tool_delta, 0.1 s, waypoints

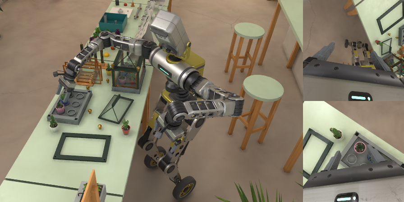R -499 1155 1343, -40 85 -33, -64 0 77, 80. L 88 933 829, -16 97 20, -59 -26 77, 110. Base. Camera 1315, 2 66 75, 100 -4 0

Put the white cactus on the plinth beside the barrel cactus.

R510476517495508508500 L500500500501500500500 B500500500
